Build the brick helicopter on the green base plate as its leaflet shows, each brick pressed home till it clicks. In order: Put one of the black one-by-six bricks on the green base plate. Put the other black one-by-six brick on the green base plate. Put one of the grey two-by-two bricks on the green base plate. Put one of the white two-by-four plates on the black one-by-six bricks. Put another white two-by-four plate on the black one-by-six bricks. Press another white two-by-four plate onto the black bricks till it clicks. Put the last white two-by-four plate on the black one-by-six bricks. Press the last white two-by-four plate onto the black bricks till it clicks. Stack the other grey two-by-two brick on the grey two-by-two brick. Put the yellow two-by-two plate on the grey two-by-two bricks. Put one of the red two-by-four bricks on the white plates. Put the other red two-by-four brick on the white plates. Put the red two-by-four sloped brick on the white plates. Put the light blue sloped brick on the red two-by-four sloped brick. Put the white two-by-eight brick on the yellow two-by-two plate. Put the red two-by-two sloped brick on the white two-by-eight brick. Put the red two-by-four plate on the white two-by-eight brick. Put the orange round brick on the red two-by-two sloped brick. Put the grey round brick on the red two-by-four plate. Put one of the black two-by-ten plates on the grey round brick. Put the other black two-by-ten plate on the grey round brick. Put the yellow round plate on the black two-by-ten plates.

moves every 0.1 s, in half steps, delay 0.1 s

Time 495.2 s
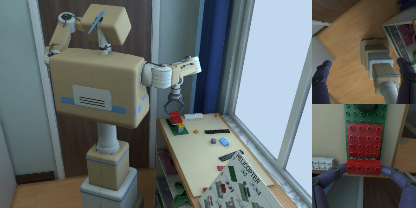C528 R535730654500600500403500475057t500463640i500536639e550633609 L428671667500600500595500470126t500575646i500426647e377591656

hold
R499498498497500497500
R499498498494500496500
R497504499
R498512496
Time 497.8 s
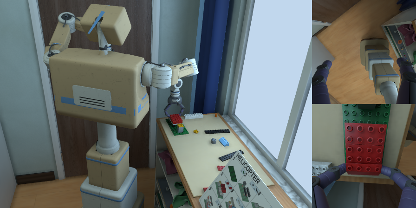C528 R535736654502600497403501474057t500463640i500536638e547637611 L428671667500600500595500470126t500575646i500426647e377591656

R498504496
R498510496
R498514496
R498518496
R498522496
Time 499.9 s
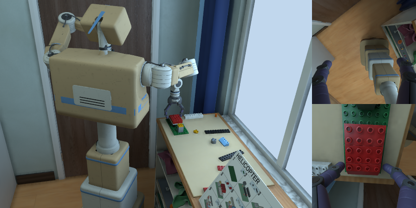C528 R535735654502600497403501475076t500454646i500546647e547636611 L428671668500600500595500470126t500575646i500426647e377591656

R537420465500474500500
R565448443500456500500
R588488424498442501500
R599512415499434503500
R599518415499434503500
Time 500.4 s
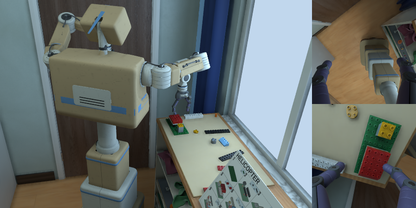C528 R548722643502600498415501447076t500453646i500546647e562625600 L428671667500600500595500470126t500575646i500426647e377591656

R597518416500436500500
R594516419500436500500e544510423
R593518418500434500500e536520420
R595518417500434500500e529516425
R597518416500434500500e521514431
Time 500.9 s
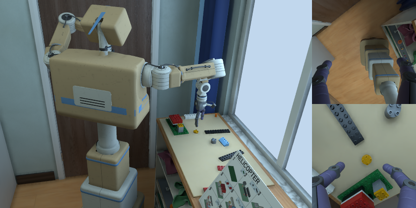C528 R575728622501600500460500408076t500453646i500546647e576626577 L428671667500600500595500470126t500575646i500426647e377592656

R593518422500436500500e515522442
R585514428500440500500
R571512438500448500500
R557508450500458500500
R547506457499466498500e502516490
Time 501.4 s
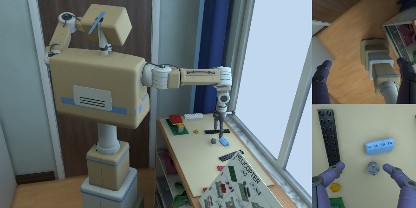C528 R599733603500600500514500401076t500453646i500546647e580630562 L429671667500600500595500470126t500575646i500426647e376591656

R533504469499478498500
R519502479500486500500
R507498491502492499500
hold
hold
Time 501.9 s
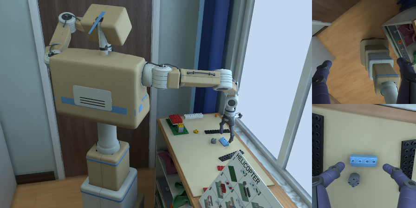C528 R608735596500600500533500406076t500453646i500546647e581632560 L429671667500600500595500470126t500575646i500426647e376591656

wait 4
R496496500
hold
hold
hold
R495512498
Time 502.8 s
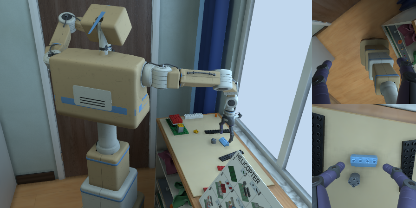C528 R607735596500600500533500406076t500453646i500546647e581632560 L428671667500600500595500470126t500575646i500426647e376591656

R495526498
R495530498
R493528499500502500500
R495520498
R496510500
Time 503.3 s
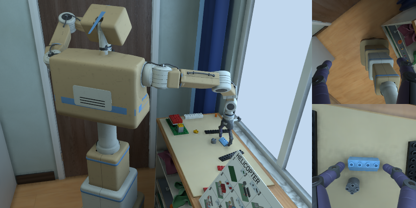C528 R607741596500600500532500405076t500453646i500546647e580635562 L428671667500600500595500470126t500575646i500426647e376591656

hold
R497498497
hold
hold
Rt500505497i500495496
hold
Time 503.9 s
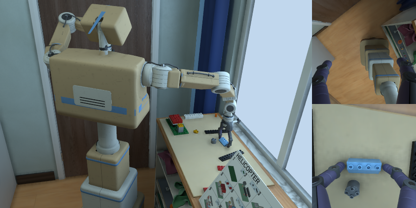C528 R607743596500600500532500405076t500453646i500546646e579636563 L428671667500600500595500470126t500575646i500426647e376591656

Rt500505495i500494493
R497496499t500505493i500495493
Rt500505493i500496493
Ri500497496
Rt500509501i500486499
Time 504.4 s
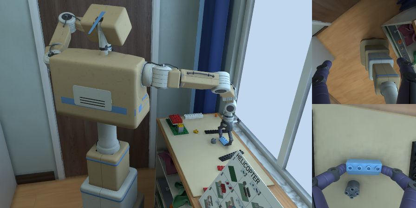C528 R607743596500600500532500405061t500461637i500538637e579636563 L428671667500600500595500470126t500575646i500426647e376591656

Rt500519500i500472495
R497494499t500527495i500462487
R496478500t500528492
R490462502500504500500t500529487i500465483
R467450520500520500500
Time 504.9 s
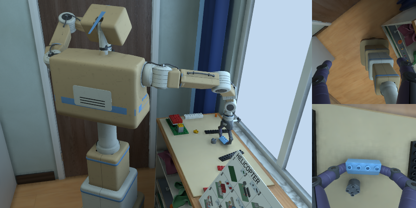C528 R607741596500600500532500405057t500462641i500535638e580635562 L429671667500600500595500470126t500575646i500426647e376591656

R442446542500538500500
R419458560498552501500i500464484
R406472570498562501500
R401482574500564500500
R401482574500566500500e485504567
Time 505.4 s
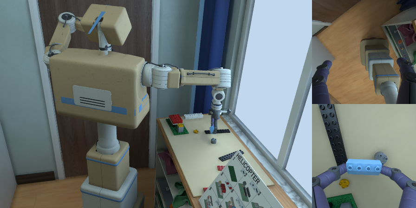C528 R589731610501600500491500400057t500463639i500536637e580631564 L428671667500600500595500470126t500575646i500426647e376591656

R401482574501566502500e480504576
R403482573501566502500e473506576
R402484571500566500500e466508579
R400484572500564500500
R402484571501564502500
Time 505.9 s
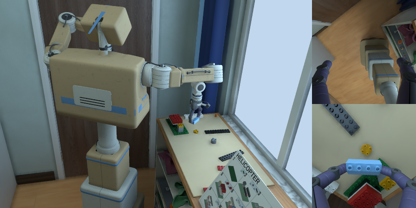C528 R563727630501600500436501423057t500463639i500536637e574632581 L428671667500600500595500470126t500575646i500426647e377591656

R406484570501562502500
R417486561500556500500e443498576
R428490552500548500500e445494564
R442496544501538502500e452500551
R456504529500530500500
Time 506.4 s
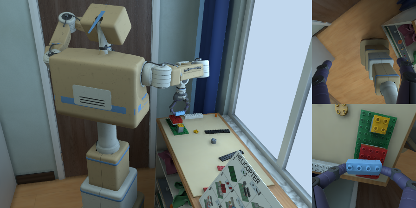C528 R541725646500600500407500464057t500463639i500536637e561633600 L428671668500600500595500470126t500575646i500426647e377591656

R472510516502518499500
R487512505
R497512499
R501508497500500500500
R499504498
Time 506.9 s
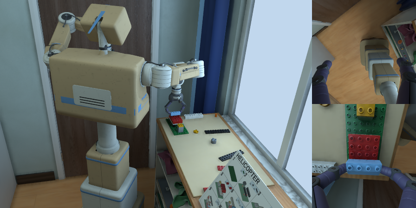C528 R536728650500600500403500474057t500463639i500536637e555636605 L428671667500600500595500470126t500575646i500426647e377591656

R499500498
hold
hold
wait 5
R499500498495502498500
R498502501492502497500
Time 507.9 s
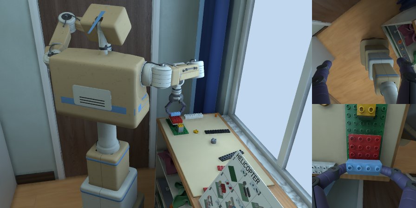C528 R536729650500600500403500474057t500463639i500536637e555636605 L428671667500600500595500470126t500575646i500426647e377591656

R496502502494500496500e472494522
R497500499e484490513
R498500496
R498500496
R500502496
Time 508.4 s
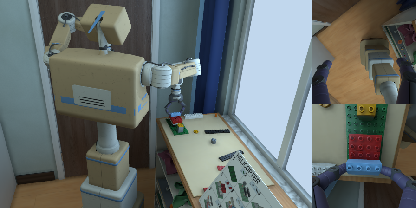C528 R536730650502600496403501475057t500463639i500536637e551635608 L428671668500600500595500470126t500575646i500426647e377591656

R499502498
hold
hold
R498506496
R498510496
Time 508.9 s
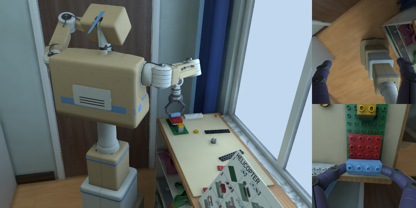C528 R536731650502600496403501475057t500463639i500536637e551636608 L428671667500600500595500470126t500575646i500426647e377591656

R498514496
R498518496
R498522496t500527490i500464486
R498524496
hold
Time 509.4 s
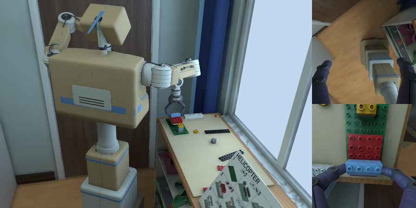C528 R537732650502600496403501475056t500463638i500536636e550637609 L428671667500600500595500470126t500575646i500426647e377591656

R498518496
hold
hold
R498506496t500520495i500472492
R498496496t500507499i500490499
R501496497t500499501i500500502
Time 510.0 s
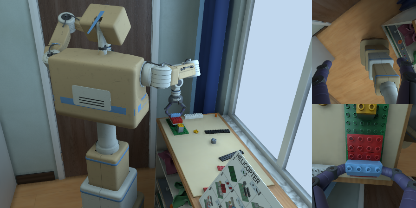C528 R536732650502600496403501475057t500462638i500535635e550637609 L428671667500600500595500470126t500575646i500426647e377591656

Rt500499503i500503505
R498496496t500496507i500504508
Rt500493508i500509511
Ri500507508
R498490496t500497502i500496496
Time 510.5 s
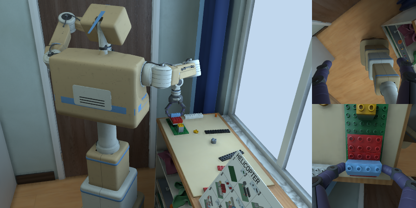C528 R537732650502600496403501475069t500457645i500542644e550637608 L428671668500600500595500470126t500575646i500426647e377591656

R498474496i500489487
R500454496500502500500t500506495i500488485e505468502
R508428494500512500500t500509489i500490489e511440495
R523418488500526500500t500511487i500505505e518426490
R552456474501554502500t500511488i500507508e534456473
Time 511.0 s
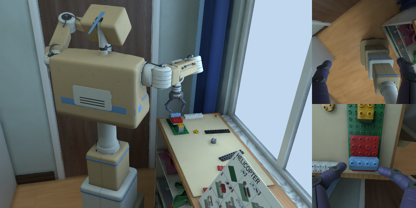C528 R538721650502600497402502480054t500461640i500531632e554625606 L428671667500600500595500470126t500575646i500426647e377592656

R579504465501582502500t500509493e543502463
R593536459503596501500e548534454
R593536459502594499500t500504499e540534455
R591534460502594499500t500503500e532532458
R591536460502596499500t500504500e527534461
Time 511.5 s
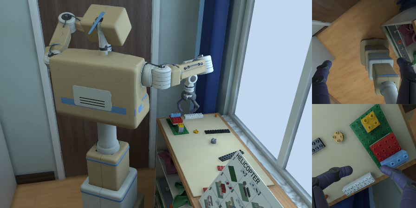C528 R557723642499600498411500546051t500472630i500539641e564628597 L429671667500600500595500470126t500575646i500426647e377591656

R586534462503592497500e520532466
R581532462503586497500
R571526468503574497500t500504500i500499500
R555520475501558497500t500508497i500489498
R536512483499542498500t500503500i500496494
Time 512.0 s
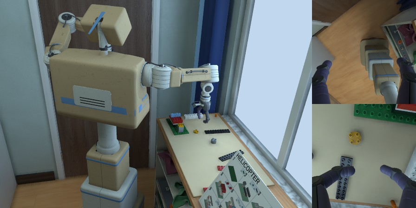C528 R580733633499600500472500596046t500476630i500539641e571636587 L429671667500600500595500470126t500575646i500426647e377591656

R521508487499526498500i500490490
R507500495501512497500i500493492
R500498496i500492495
R497496497i500493499
hold
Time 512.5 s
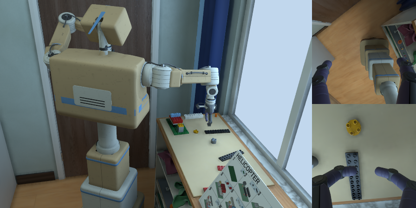C528 R587735631500600500495500600031t500479630i500527631e571638586 L428671667500600500595500470126t500575646i500426647e376591656

Rt500501498i500495498
Rt500509495i500485492
R495496498t500501499i500494498
R493496499t500505498i500489496
Rt500494503i500507504
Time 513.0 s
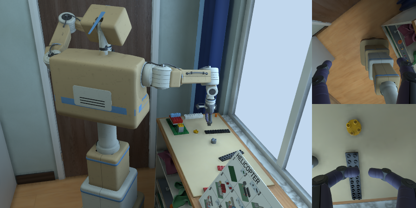C528 R586735631500600500494500600012t500485627i500513626e571638586 L428671667500600500595500470126t500575646i500426647e377591656

Ri500507504
hold
hold
B503501504
B510502518
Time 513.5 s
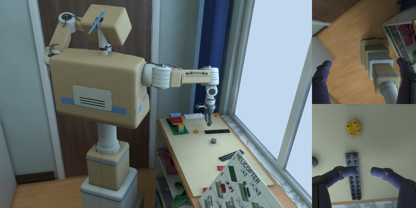C528 R586735631500600500494500600024t500479630i500520631e571638586 L428671667500600500595500470126t500575646i500426647e377591656

B519503535
B526504548
B528505551
B524504545
B515503529
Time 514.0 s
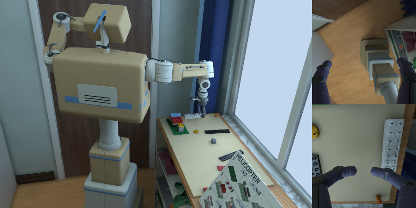C528 R576736664500600500480500598025t500479630i500520631e567638619 L415671677500600499599500484126t500575646i500426647e364592658

hold
hold
hold
hold
hold
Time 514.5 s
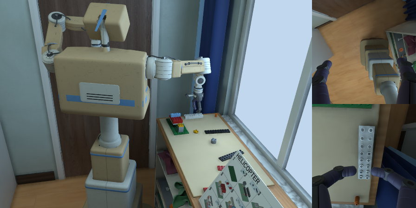C528 R573735669500600500477500597025t500479630i500520631e566638623 L412670677500600500599500487126t500575646i500426647e362591657

hold
hold
hold
hold
hold
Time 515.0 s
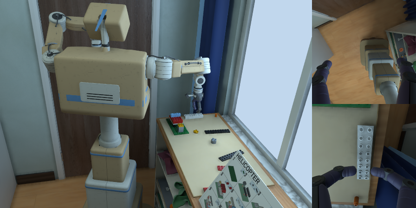C528 R573735670500600500477500597025t500479630i500520631e566638623 L412671678500600500599500487126t500575646i500426647e362591657

R498508498
R498522498
R500526498
R499524496
R498516498
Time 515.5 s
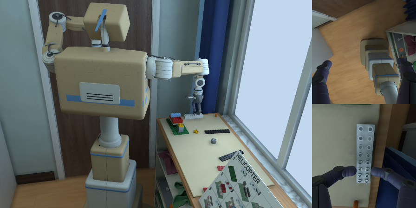C528 R574739670500600500477500597025t500479630i500520631e564641624 L412671678500600500599500487126t500575646i500426647e362591657

R498510498
hold
hold
hold
Rt500507500i500495500
hold
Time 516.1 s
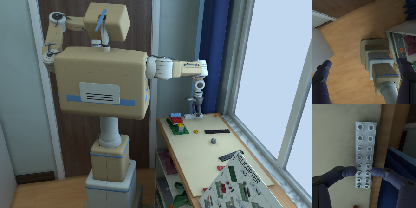C528 R574743670500600500477500597025t500479630i500520631e563643625 L412671678500600500599500487126t500575646i500426647e362591657

Ri500495500
Rt500499500i500499500
Rt500502498i500494497
Rt500506495i500488493
Rt500509494i500485491
hold
R497486497t500510495i500484492
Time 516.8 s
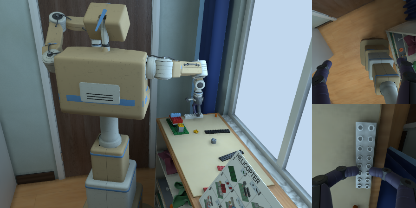C528 R574743670500600500477500597017t500483630i500516631e563643625 L412671678500600500599500487126t500575646i500426647e363591657

R497470497
R493446497500494500500
R485420497500484500500
R469416499500464500500
R449438503498438500500
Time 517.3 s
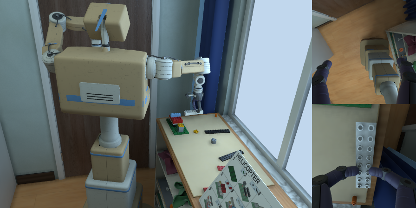C528 R572730671501600501468499595017t500483630i500516631e568634621 L412671678500600500599500487126t500575646i500426647e362591657

R438462508498418500500
R430478509498410500500e481478525
R430486509498408500500e477482528
R430486509500408500500e477484528
R432486507500410500500e475486528
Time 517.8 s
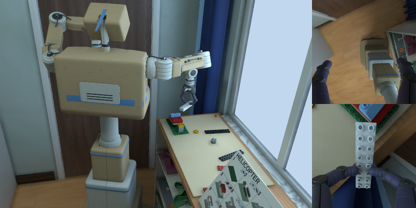C528 R557723673500600500415500553017t500483631i500516631e566629625 L412671678500600500599500487126t500575646i500426647e363592657

R430484507500408502500e472480531
R432488507498410502500e468486532
R438488508498418500500
R444490506500428500500
R456492504500442500500
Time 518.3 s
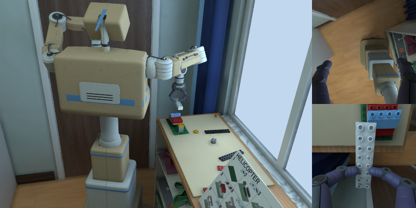C528 R540721675500600500403500475017t500483631i500516631e559625631 L412671678500600500599500487126t500575646i500426647e363591658

R468498503500458500500
R480502502500474500500
R489504498500488500500
R495502497
R497498497502498500500
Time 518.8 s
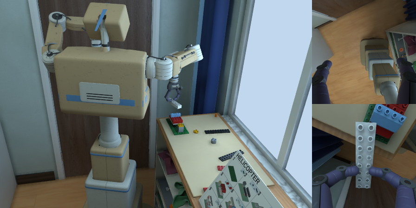C528 R533721676500600500418500443017t500483631i500516631e555624635 L411671678500600500599500487126t500575646i500426647e363591657

hold
hold
hold
R500498498
B500500499
B498503491
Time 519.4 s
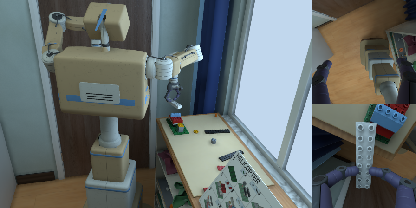C528 R533721676500600500418500443017t500483631i500516631e555624634 L411671678500600500599500487126t500575646i500426647e363591658

B496509475
B493516459
B491520446
B490524436
B489525432
